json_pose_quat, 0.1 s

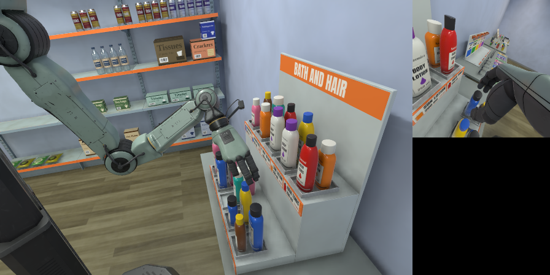R 430 -415 287, 19 -19 -96, -60 -80 4, 56, tips 19 19 149, 31 94 150, 8 94 150, -13 49 78. Base. Camera -33 -722 748, 60 62 -50, 66 -74 -12
{"arm": {"position": [0.430, -0.415, 0.287], "rotation": [0.062, 0.941, -0.310, 0.119], "gripper": 0.056, "thumb": [0.019, 0.019, 0.149], "index": [0.031, 0.094, 0.150], "middle": [0.008, 0.094, 0.150], "ring": [-0.013, 0.049, 0.078]}, "base": [0.000, 0.000, 0.000]}

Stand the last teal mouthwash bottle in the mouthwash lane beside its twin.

{"arm": {"position": [0.469, -0.409, 0.321], "rotation": [0.061, 0.945, -0.298, 0.120], "gripper": 0.058, "thumb": [0.020, 0.017, 0.149], "middle": [0.008, 0.095, 0.150]}, "base": [0.000, 0.000, -0.001]}
